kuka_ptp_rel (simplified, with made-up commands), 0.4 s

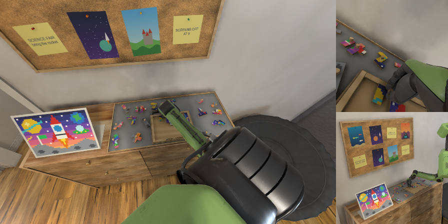R joints 6 23 98 -74 41, 508 -345 39, 1 2 -100, 79 -61 -1, 5, tips 15 37 125, 24 56 126, 6 58 125, -10 40 63. Torso joints 914. Base. Head -40 52. Camera 108 -49 712, 47 -39 -79, -64 -77 0

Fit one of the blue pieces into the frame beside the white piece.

PTP_REL {A1 0.01, A2 0.08, A3 -0.15, A4 0.13, A5 0.08}
GRIP(10.0)
SET_thumb({thumb_x -0.6, thumb_y -7.0, thumb_z 1.0})
SET_index({index_x 1.0, index_y 5.5, index_z 1.3})
SET_middle({middle_x 0.1, middle_y 3.9, middle_z 0.7})
